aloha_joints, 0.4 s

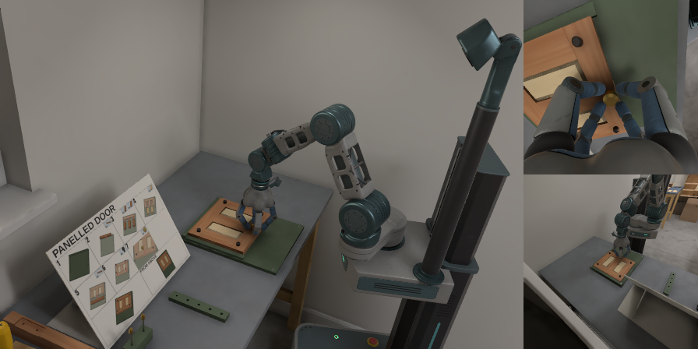R joints -55 87 26 113 0 41 -131, 461 -54 855, 0 0 -100, -16 99 0, 32, tips 0 -25 157, 26 0 157, 0 26 157, -26 0 157. Torso joints 577. Base. Camera 418 1279 1850, 3 -86 -51, -99 -9 10
[-0.957, 1.516, 0.449, 1.981, -0.002, 0.716, -2.286, 0.20, 0.000, -0.025, 0.157, 0.026, 0.000, 0.157, 0.000, 0.026, 0.157, -0.026, 0.000, 0.157, 0.577, 0.000, 0.000, 0.000]

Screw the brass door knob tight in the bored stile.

[-0.987, 1.544, 0.466, 1.954, 0.001, 0.727, -2.913, 0.05, 0.000, -0.019, 0.157, 0.021, 0.000, 0.157, 0.000, 0.018, 0.157, -0.017, 0.000, 0.158, 0.577, 0.000, 0.000, 0.000]
